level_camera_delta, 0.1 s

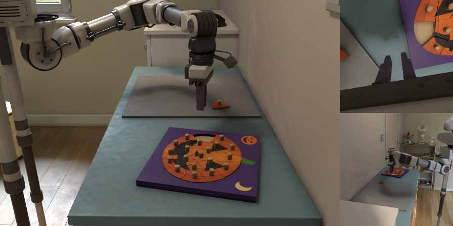R 85 368 950, 1 100 0, -29 0 -96, 22. Base. Camera 1229, 0 38 92, 100 1 0

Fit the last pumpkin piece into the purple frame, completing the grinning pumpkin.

R522500547500535501510 B500500500
